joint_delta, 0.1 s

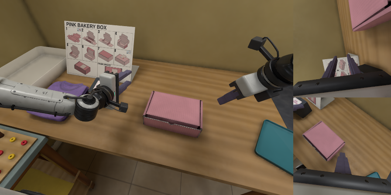R joints 76 49 -68 109 75 -81 24, 527 -166 1020, 35 24 -91, 55 -83 0, 0. L joints 88 55 -120 121 -14 -59 21, 595 210 1000, 95 -12 -29, -28 3 -96, 40. Torso joints 405. Base. Head 13 46. Camera 150 18 1375, 67 16 -72, 23 -97 0

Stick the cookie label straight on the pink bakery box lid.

R500499500503499499503500 L500503500502498501500500 B480500541 E500500
